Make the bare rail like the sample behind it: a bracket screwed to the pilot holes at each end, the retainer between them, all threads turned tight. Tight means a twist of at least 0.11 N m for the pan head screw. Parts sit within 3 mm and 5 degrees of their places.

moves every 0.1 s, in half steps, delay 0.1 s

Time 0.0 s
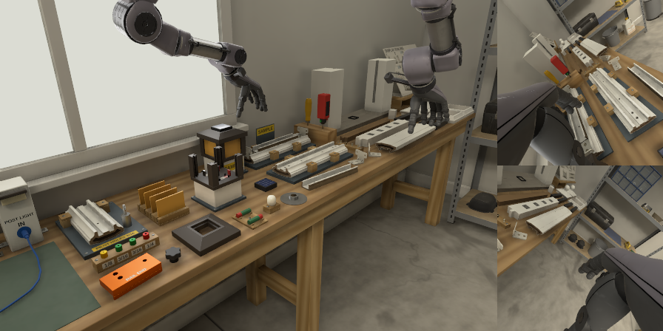C522 R629574507500600500575500567096t515488623i526605624m505606625r484606622l460602603e588466439 L503569551500600500426500433096t515512623i526395624m505394625r484394622l460398603e437494476

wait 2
Rr501490501l500498501
Rr504458494l505476507
Rr505437467l511447495
Rr504449447l512439467
Rr501477457l507461453
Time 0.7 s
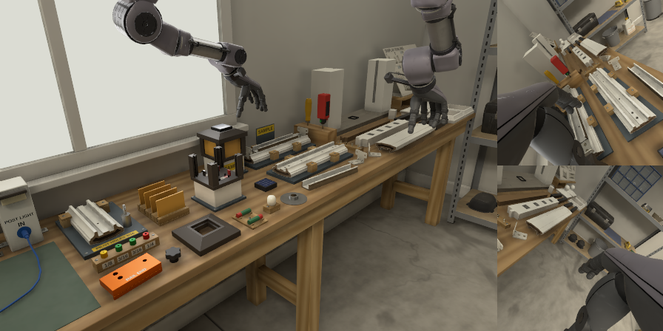C522 R629574507500600500575500567096t515488623i526605624m505606625r489551603l469561606e588466439 L503569551500600500426500433096t515512623i526395624m505394625r484394622l460398603e437494476

Rr500496479l502489465
Rr500499493l499502485
Rr500500495l500501494
Rt500503501i500497501m500496500
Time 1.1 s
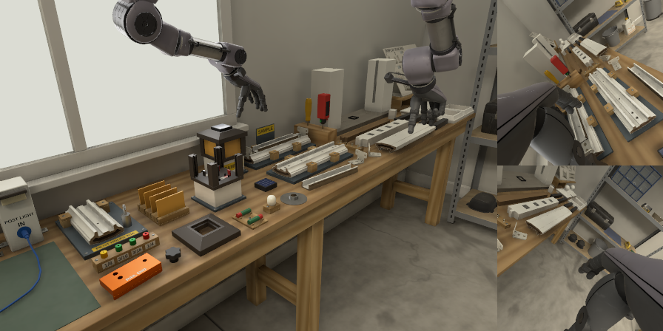C522 R629574507500600500575500567096t515488623i526605624m505606625r489539569l473538562e588466439 L503569551500600500426500433096t515512623i526395624m505394625r484394622l460398603e437494476

Rt500507501i499493501m500493500r500501498
Rt500510501i499490501m500490500
Rt500511501i499490500m500489500
Rt500510500i499490500m500489500
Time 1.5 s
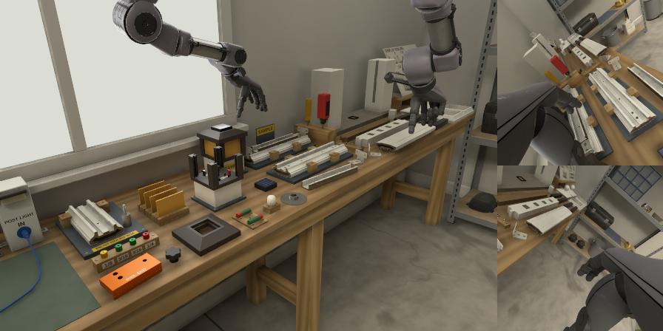C522 R629574507500600500575500567085t515496624i525596626m505598625r489540566l473537560e588466439 L503569551500600500426500433096t515512623i526395624m505394625r484394622l460398603e437494476

Rt500511500i499490500m500489500
Rt500511500i499489500m500489500
Rt500511500i499490500m500489500
Rt500511500i499490500m500489500
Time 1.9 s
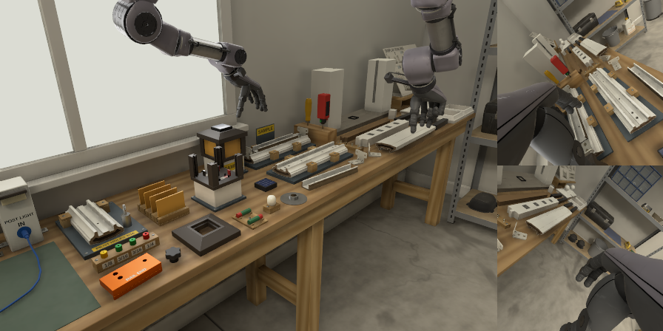C522 R629574507500600500575500567056t515511625i524582626m505582625r489540566l473537560e588466439 L503569551500600500426500433096t515512623i526395624m505394625r484394622l460398603e437494476

Rt500510500i499490500m500489500
Rt500509500i499489500m500489500
Rt500509500i499493500m500489500
Rt500509500i499494500m500495500
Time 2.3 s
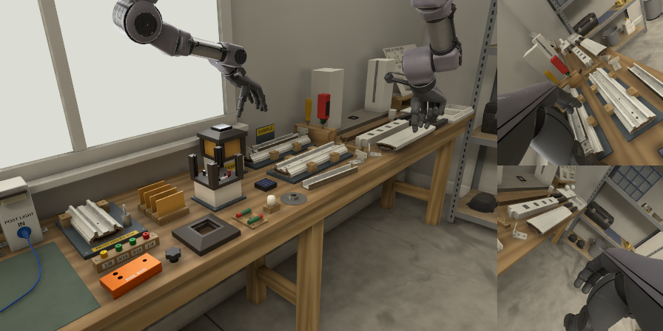C522 R629574507500600500575500567034t515521625i523570626m505570625r489540566l473537560e588466439 L503569551500600500426500433096t515512623i526395624m505394625r484394622l460398603e437494476

Rt500504500i500495500m500496500
Rt500504500
Rt500505499i500496499m500496499r500500499l500500499
Rt500502500i500499500m500499500r500499500l500501500
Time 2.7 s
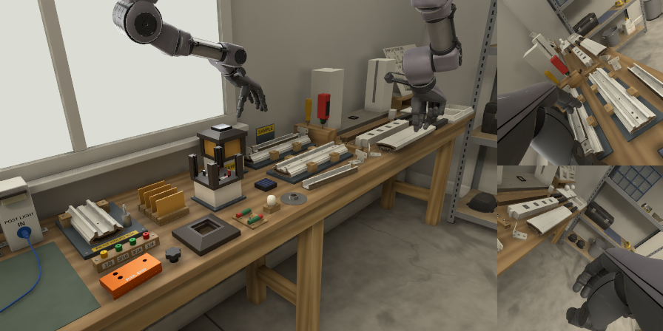C522 R629574507500600500575500567022t515528625i522565626m505564625r489540566l473537560e588466439 L503569551500600500426500433096t515512623i526395624m505394625r484394622l460398603e437494476

Rr500499500
Ri500501500
Rm500501500
Rr500501500
R504502496
R513508483502504498500l500499500
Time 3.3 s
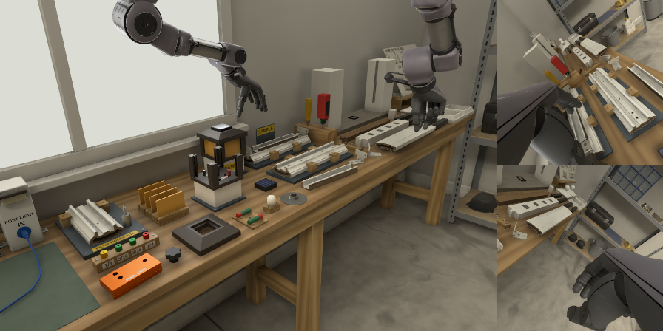C522 R629574506501600500575500567020t515529625i522564625m505564625r489540566l473538560e588467439 L503569551500600500426500433096t515512623i526395624m505394625r484394622l460398603e437494476

R532518459502510496500
R553530426504514492500
R572540393506518488500
R587544363505522482500
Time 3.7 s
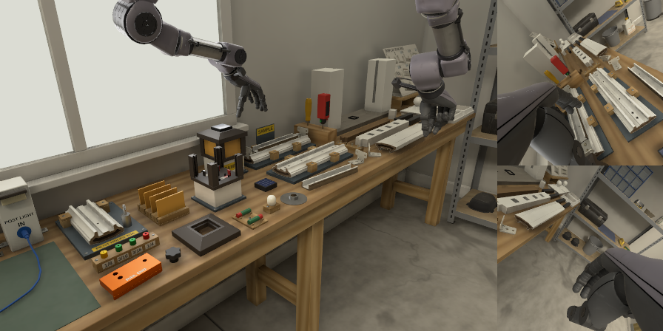C522 R637579496505600502579495561020t515529625i522564625m505564625r489540566l473537560e589472430 L503569551500600500426500433096t515512623i526395624m505394625r484394622l460398603e437494476

R596542332507524480500
R600534300507520476500
R600518280507516474500
R589502264507510472500e484538348
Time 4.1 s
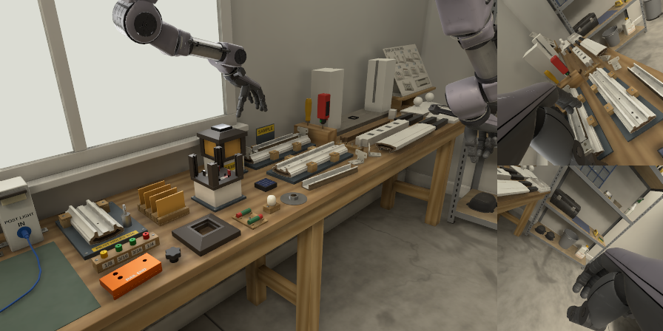C522 R659587458521598505586480547020t515529625i522564625m505564625r489540566l473537560e590482406 L503569551500600500426500433096t515512623i526395624m505394625r484394622l460398603e437494476

R573480265507500474500e478526339
R559458268505492476500e473508329
R540436288503484482500e476490333
R521424319500476490500
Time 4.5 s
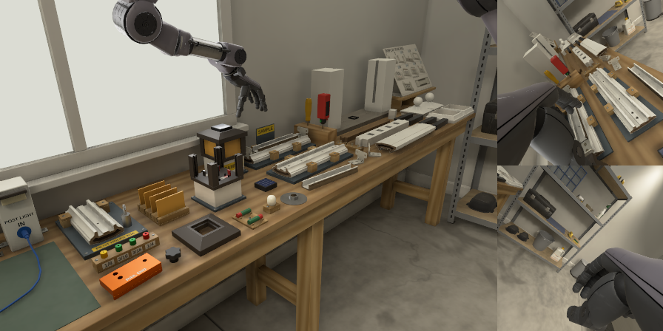C522 R674581409537592509580463548020t515529625i522564625m505564625r489540566l473537560e585484372 L503569551500600500426500433096t515512623i526395624m505394625r484394622l460398603e437494476

R502418348496468500500
R487416374492464508500
R472422403491464514500
R461432427489466520500
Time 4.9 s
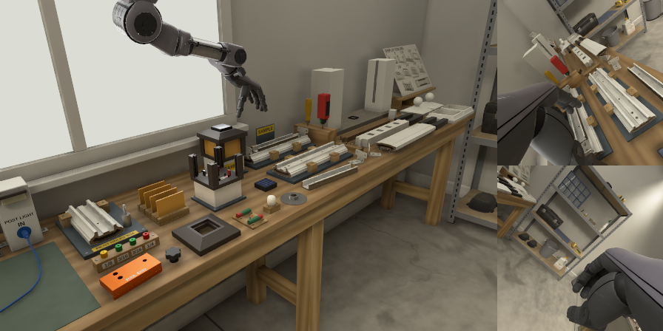C522 R673564378533593514567466567020t515529625i522564625m505564625r489540566l473537560e582471343 L503569551500600500426500433096t515512623i526395624m505394625r484394622l460398603e437494476

R454440446485468525500
R452450462483470527500
R453462474483476527500
R455472480485480523500
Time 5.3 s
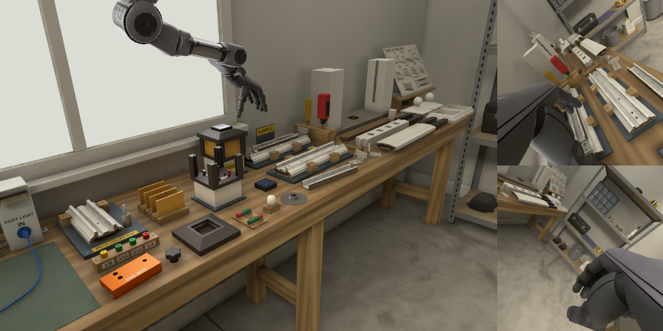C522 R661551367511599507552488585020t515529625i522564625m505564625r489540566l473537560e584456330 L503569551500600500426500433096t515512623i526395624m505394625r484394622l460398603e437494476

R463480485487484519500
R474486491491490514500
R486492495494494508500
hold
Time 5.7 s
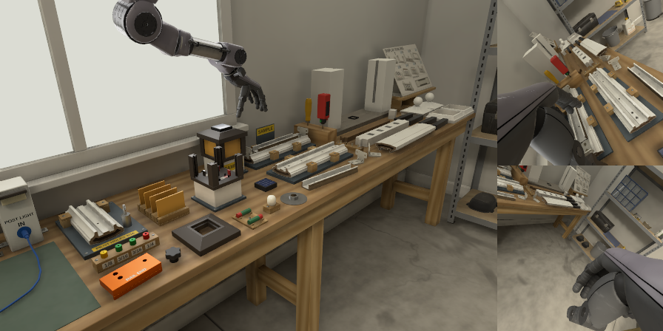C522 R655548364501600500546499589020t515529625i522564625m505564625r489540566l473537560e585449326 L503569551500600500426500433096t515512623i526395624m505394625r484394622l460398603e437494476

hold
hold
hold
B500498503
B499496509
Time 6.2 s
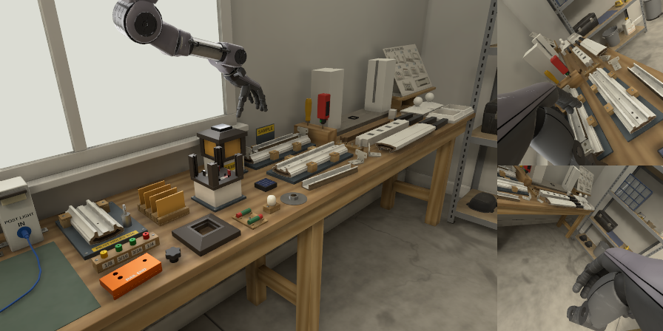C522 R656548365500600500545500590020t515529625i522564625m505564625r489540566l473537560e586449326 L502569551500600500426500433096t515512623i526395624m505394625r484394622l460398603e437494475

B499493516
B499490522
B499487527
B498484533
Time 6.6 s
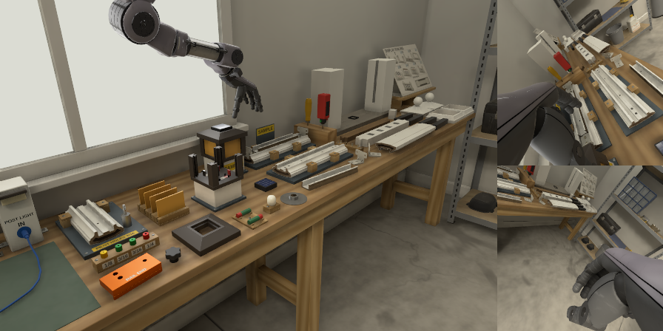C522 R662548372500600500538500592020t515529625i522564625m505564625r489540566l473537560e594449329 L496569547500600500431500428096t515512623i526395624m505394625r484394622l460398603e436494468

B498482539
B498479544
B498477549
B498474554
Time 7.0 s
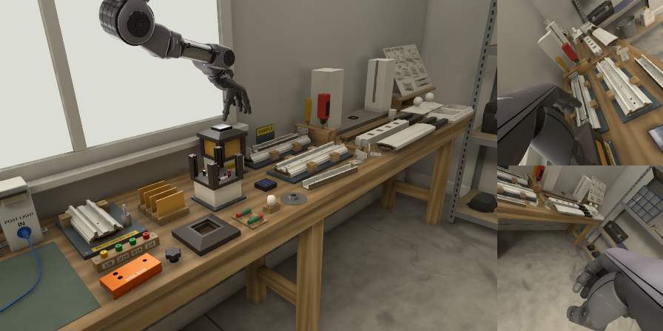C522 R672548385500600500527500596020t515529625i522564625m505564625r489540566l473537560e610449335 L487569540500600500440500420096t515512623i526395624m505394625r484394622l460398603e437494454

B498472560
B498470564
B498468569
B498466572
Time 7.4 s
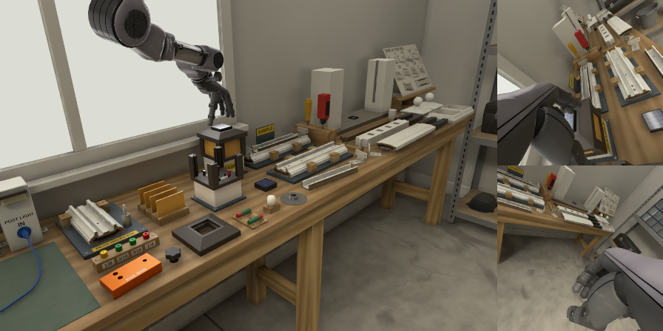C522 R686548413500600500506500600020t515529625i522564625m505564625r489540566l473537560e633449348 L472569525500600500458500409096t515512623i526395624m505394625r484394622l460398603e440494433

B497465575
B497464578
B498462580
B498461583
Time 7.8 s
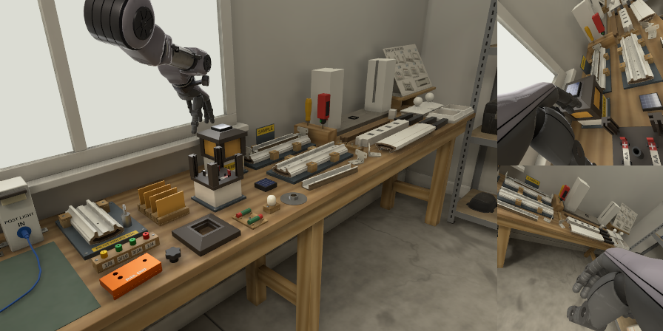C522 R693548440500600500486500599020t515529625i522564625m505564625r489540566l473537560e657449370 L461569508500600500477500403096t515512623i526395624m505394625r484394622l460398603e450494408

B498460585
B498459586
B498459587
B498459586
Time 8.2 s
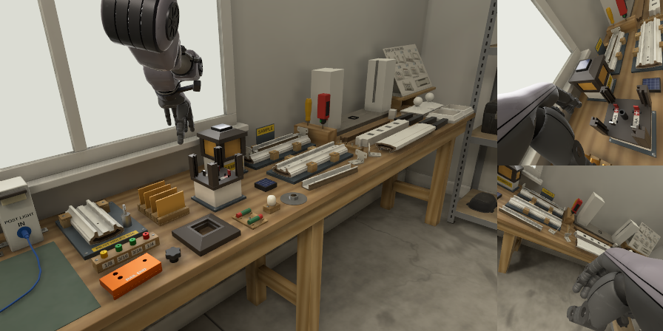C522 R695548477500600500462500592020t515529625i522564625m505564625r489540566l473537560e678449400 L454569483500600500502500400096t515512623i526395624m505394625r484394622l460398603e468494384

B497459587
B497460587
B498460586
B498459586
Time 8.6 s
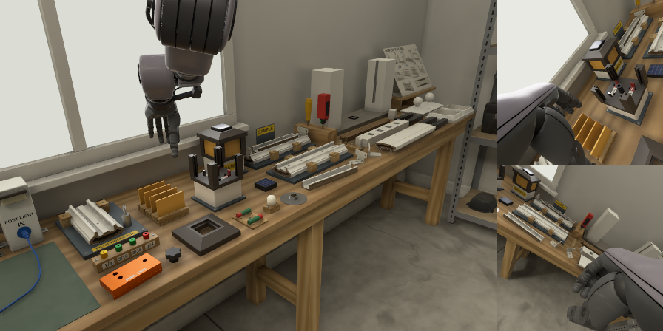C522 R686548513500600500439500579020t515529625i522564625m505564625r489540566l473537560e690449434 L451569457500600500528500404096t515512623i526395624m505394625r484394622l460398603e491494365

B498460584
B498462580
B498463579
B498465575
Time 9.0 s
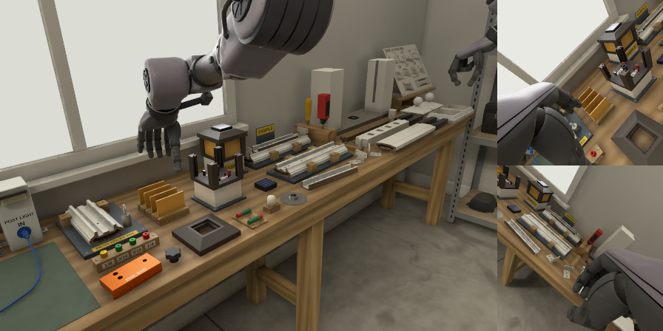C522 R671548544500600500422500562020t515529625i522564625m505564625r489540566l473537560e693449468 L456569434500600500550500414096t515512623i526395624m505394625r484394622l460398603e516494354

B498466573
B498468568
B497469566
B497471562
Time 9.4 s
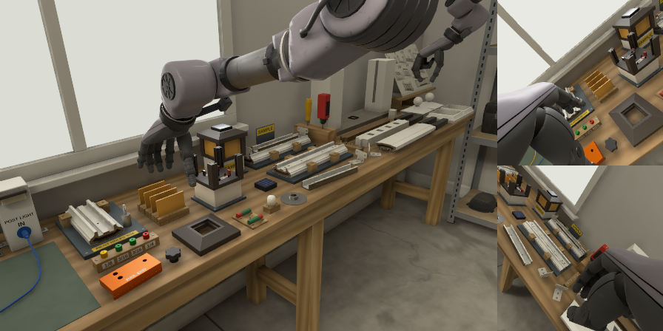C522 R651548567500600500411500545020t515529625i522564625m505564625r489540566l473537560e689449497 L464569415500600500567500426096t515512623i526395624m505394625r484394622l460398603e540494349

B498474556
B498476551
B498478547
B498481540
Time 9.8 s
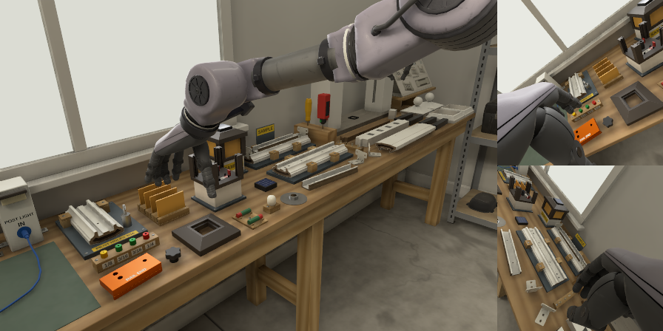C522 R634548581500600500405500531020t515529625i522564625m505564625r489540566l473537560e682449518 L473569402500600500578500437096t515512623i526395624m505394625r484394622l460398603e558494348

B499484535
B499487529
B499489524
B499492517
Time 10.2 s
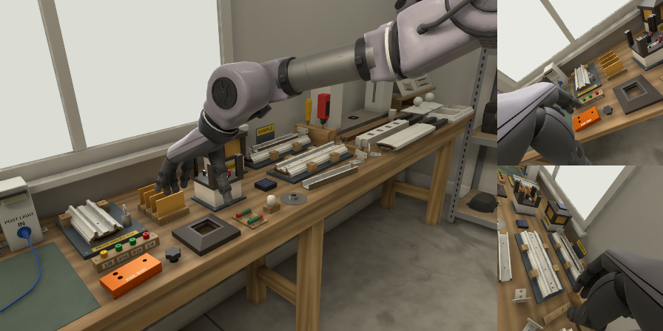C522 R623548588500600500402500522020t515529625i522564625m505564625r489540566l473537560e677449530 L479569395500600500583500444096t515512623i526395624m505394625r484394622l460398603e568494349

B499495511
B499497505
hold
hold
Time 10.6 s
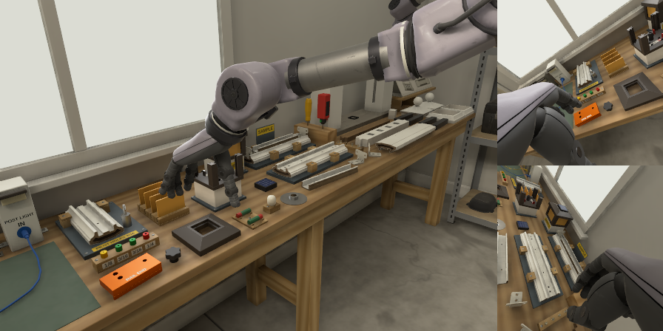C522 R621548590500600500402500520020t515529625i522564625m505564625r489540566l473537560e675449533 L481569393500600500584500446096t515512623i526395624m505394625r484394622l460398603e571494350

hold
hold
hold
R500502500 L500502500
R500508500e500508500 L500508500e500508500
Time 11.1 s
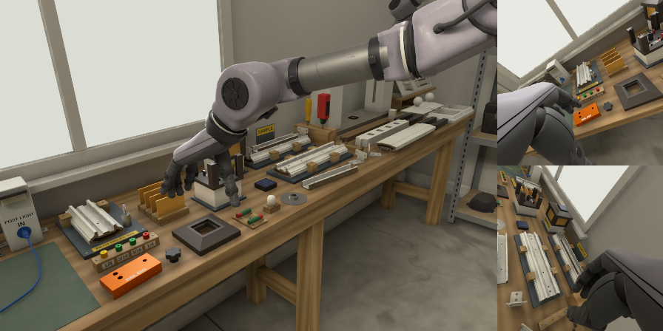C522 R621548590500600500402500520020t515529625i522564625m505564625r489540566l473537560e675449532 L480569393500600500584500446096t515512623i526395624m505394625r484394622l460398603e571494350

R500516500e500516500 L500516500e500518500
R500526500e500526502 L500526500e500528500
R500536500e500536500 L500536500e500536500
R500544500e498546498 L500544500e500542502
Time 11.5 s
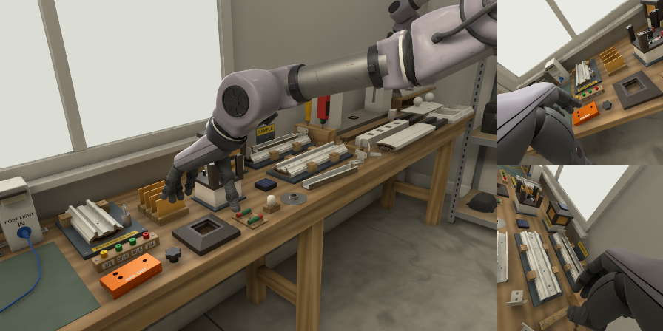C522 R621553590500600500402500520020t515529625i522564625m505564625r489540566l473537560e675454532 L480573393500600500584500446096t515512623i526395624m505394625r484394622l460398603e571499350

R500552500e496556494 L500552500e498544504
R500552500e496556494 L500552500e498544504
R498546500e498546498 L500544500e500542502
R500540500e500540500 L500538500e500540500
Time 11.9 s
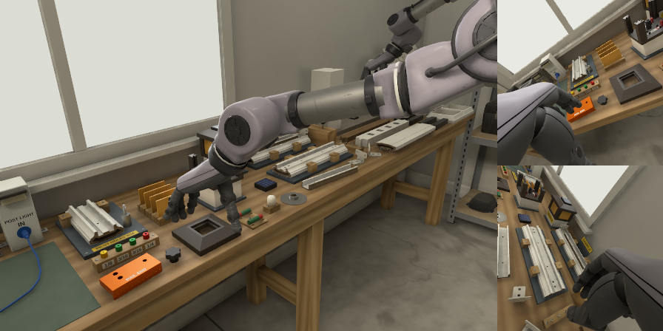C522 R621564590500600500402500520020t515529625i522564625m505564625r489540566l473537560e675466531 L480585393500600500584500446096t515512623i526395624m505394625r484394622l460398603e571508351

R500538500e502538502 L500538500e500540498
R500540500e502538502 L500540500e500540500
R500542500e500542500 L500544500e500542500
R500542500e500542500 L500542500e500542500
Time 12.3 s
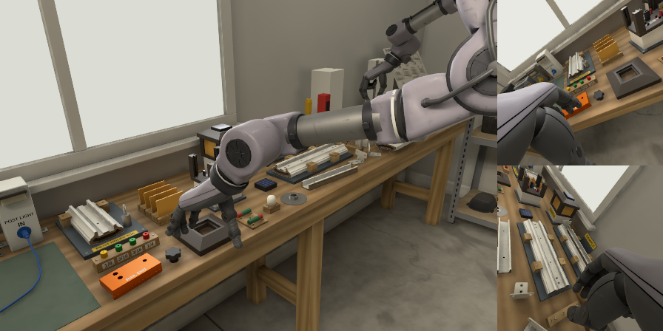C522 R621573590500600500402500520020t515529625i522564625m505564625r489540566l473537560e675475531 L481594393500600500584500446096t515512623i526395624m505394625r484394622l460398603e571517351

R500538500e502536502 L500538500e500540498
R500542500e500542500 L500542500e500542500
R500540500e500540500 L500540500e500540500
R500542500e500544500 L500542500e500542500
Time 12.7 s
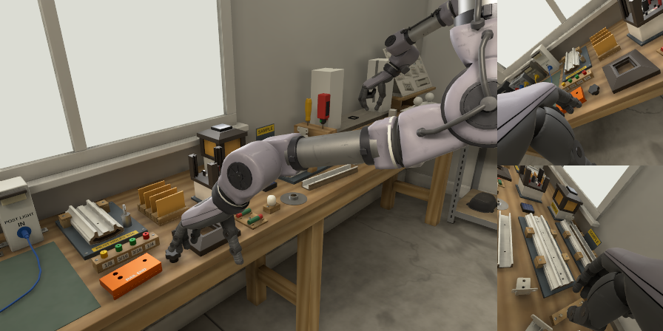C522 R621581590500600500402500520020t515529625i522564625m505564625r489540566l473537560e675483532 L481601393500600500584500446096t515512623i526395624m505394625r484394622l460398603e571526351

R500538500e500538502 L500538500e500540498
R500540500e500540500 L500540500e500540500
R500542500e500542500 L500542500e500542500
R500542500e500542500 L500542500e500542500
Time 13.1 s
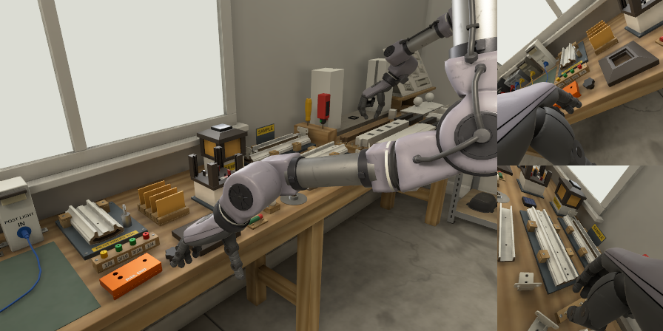C522 R621589590500600500402500520020t515529625i522564625m505564625r489540566l473537560e675492532 L480610393500600500584500446096t515512623i526395624m505394625r484394622l460398603e571535351

R500540500e500540500 L500540500e500540500
R500540500e500538500 L500538500e500540498
R500540500e500538502 L500538500e500542498
R500542500e500540500 L500542500e500542500
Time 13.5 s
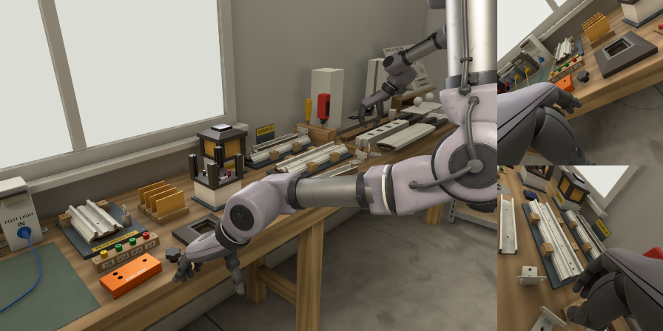C522 R621598590500600500402500520020t515529625i522564625m505564625r489540566l473537560e675500532 L480618393500600500584500446096t515512623i526395624m505394625r484394622l460398603e571543351

R500540500e500540500 L500542500e500542500
R500534500e502532504 L500534500e500540498
R500524500e504518508 L500524500e502534494
R500514500e502510506 L500514500e502520496
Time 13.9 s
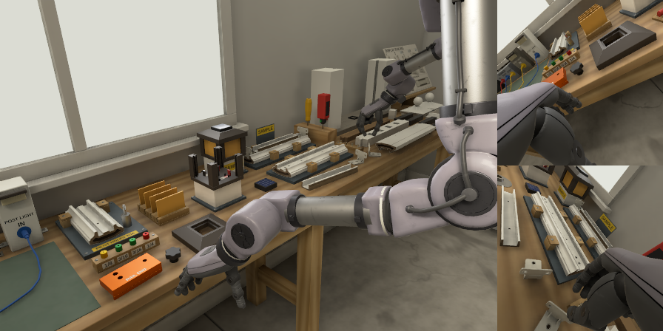C522 R621606590500600500402500520020t515529625i522564625m505564625r489540566l473537560e675507532 L481626393500600500584500446096t515512623i526395624m505394625r484394622l460398603e571552350

hold
hold
hold
hold
R502516500500506500500
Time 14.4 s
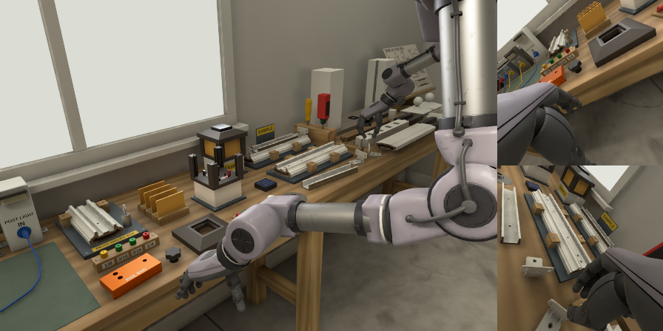C522 R621607590500600500402500520020t515529625i522564625m505564625r489540566l473537560e675507533 L480627393500600500584500446096t515512623i526395624m505394625r484394622l460398603e571553350

R506532500500510500500
R506544500500510500500
R502546502500506500500
R500540502
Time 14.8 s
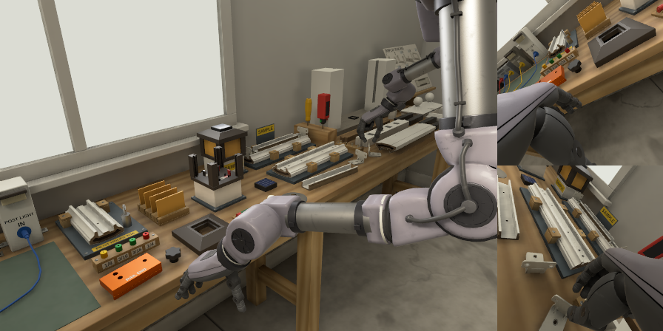C522 R622614590500600500403500526020t515529625i522564625m505564625r489540566l473537560e673517528 L481627393500600500584500446096t515512623i526395624m505394625r484394622l460398603e571553350

R500530500
R502516500
hold
R500500500
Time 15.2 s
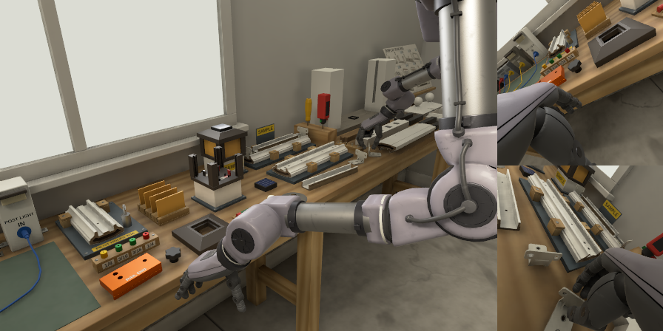C522 R622619590500600500403500526020t515529625i522564625m505564625r489540566l473537560e670521527 L480627393500600500584500446096t515512623i526395624m505394625r484394622l460398603e571553350

hold
Rt500503500i500498500m500498500
Rt500506500i500495500m500495500
Rt500506500m500495500
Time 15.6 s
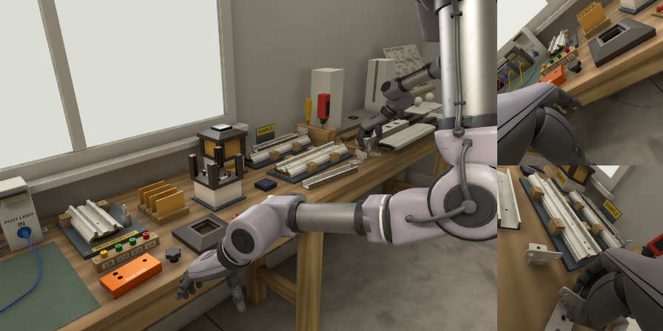C522 R622619590500600500403500526016t515532625i522562625m505562625r489540566l473537560e670521527 L480627393500600500584500446096t515512623i526395624m505394625r484394622l460398603e571553350

Rt500506500i500495500m500495500
Rt500506500i500495500m500495500
Rt500505500i500495500m500495500
Rt500506500i499494500m500495500
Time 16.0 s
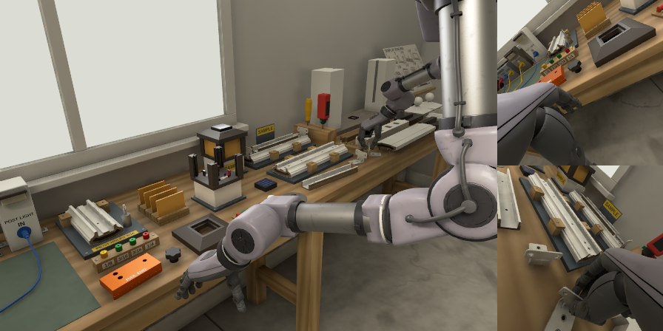C522 R622619590500600500403500526004t515538625i521557626m505557625r489540566l473537560e670521527 L480627393500600500584500446096t515512623i526395624m505394625r484394622l460398603e571553350

Ri499494500m500495500
Rt500506498i500498499m500498499
Rt501511495i500497497m500497497r500500497l500500498
R500502500t502515494i500495497m500496497l500500497
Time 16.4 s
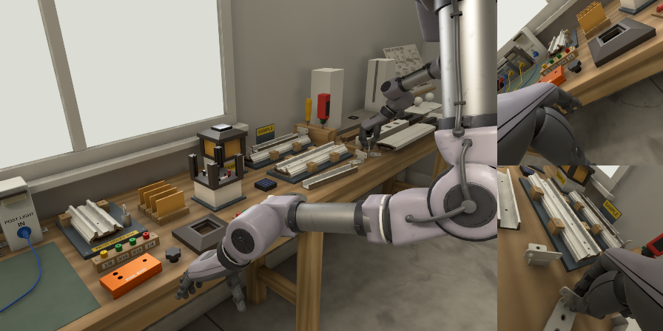C522 R622619590500600500403500526000t515540625i521554626m505554626r489540566l473537560e670521527 L480627393500600500584500446096t515512623i526395624m505394625r484394622l460398603e571553350

Rm500495497r500500497
Ri499493497m500494497r500500497l500500497
Rt501512496
Rr500500497l500500498
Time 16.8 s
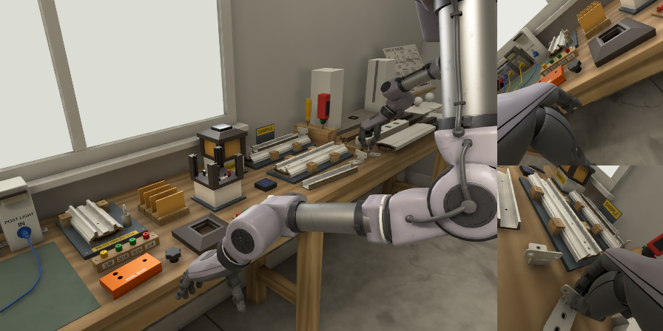C522 R622619590500600500403500526000t515542624i521555625m505554625r489540562l473537556e670521527 L480627393500600500584500446096t515512623i526395624m505394625r484394622l460398603e571553350

R500496500r500500497l500500498
R500478500
R500456502r500501497l500501498
R500434502
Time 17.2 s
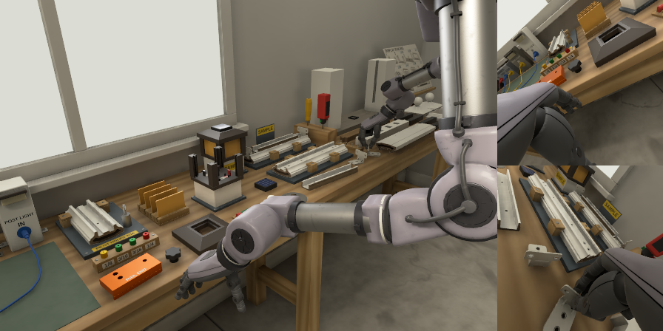C522 R621616590500600500403500526000t515542624i521555625m505554625r489540559l473537554e673516529 L480627393500600500584500446096t515512623i526395624m505394625r484394622l460398603e571553350

R494424498
R475434485500494500500r500501499l500501499
R453454472498486500500
R426476459498478500500
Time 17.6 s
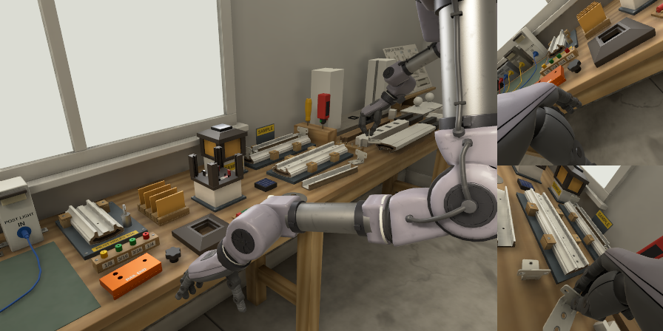C522 R618602588500600501403500523000t515542624i521555625m505554625r488542556l473539552e677499536 L481628394500600500584500446096t515512623i526395624m505394625r484394622l460398603e571553350

R410492451500472500500r500501499l500501499
R400498448500470502500
R400500448500470502500
R398500448500470502500
